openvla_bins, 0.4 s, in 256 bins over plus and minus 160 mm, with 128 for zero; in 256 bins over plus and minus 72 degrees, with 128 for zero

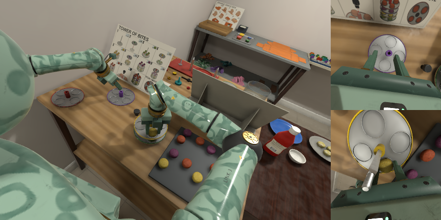R -52 90 660, -16 70 70, 97 0 23, 39. L -261 -133 821, 18 37 91, 74 56 -37, 46. Base. Camera 605, 16 -70 -70

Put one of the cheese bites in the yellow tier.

128 128 129 128 128 128 121 128 128 128 128 128 128 106 128 128 128
